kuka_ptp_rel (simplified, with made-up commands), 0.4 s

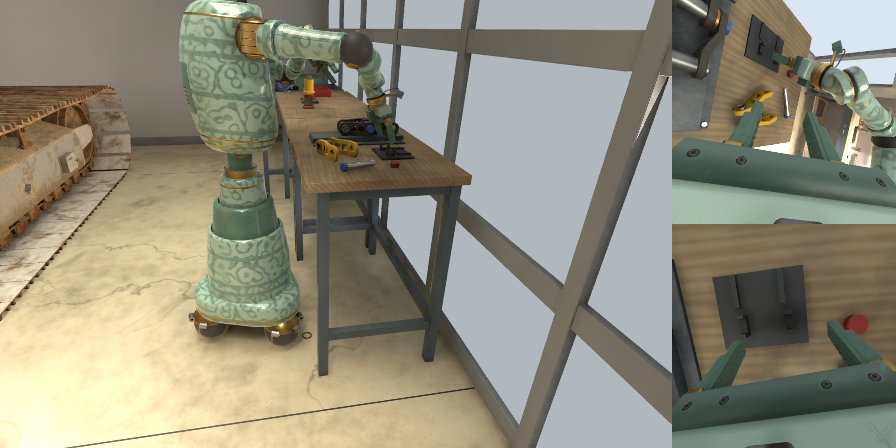R joints 93 51 -110 109 -139 74 52, 499 -257 930, 32 -4 -95, -9 -100 1, 104. L joints 57 25 -50 134 86 -96 115, 380 -28 1122, 30 -71 -64, -14 -69 71, 51. Torso joints 372. Base. Camera -217 -1544 1281, 34 83 -44, 93 -37 2

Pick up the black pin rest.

R: PTP_REL {A1 -3.25, A2 -7.00, A3 1.70, A4 -8.29, A5 -1.33, A6 0.06, A7 4.95}
